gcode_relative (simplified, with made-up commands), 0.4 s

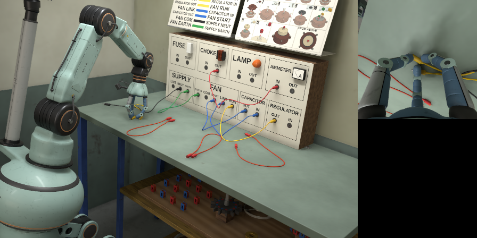R 392 99 20, -19 -4 -98, 96 20 -20, 19, tips 0 -18 147, 15 9 146, -15 9 146. Base. Camera -693 -1259 630, 67 66 -34, 72 -69 7

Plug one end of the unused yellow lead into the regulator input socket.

G91 G1 X-2.2 Y-0.9 Z-2.1 A0.0 B0.0 C0.0 S19.7
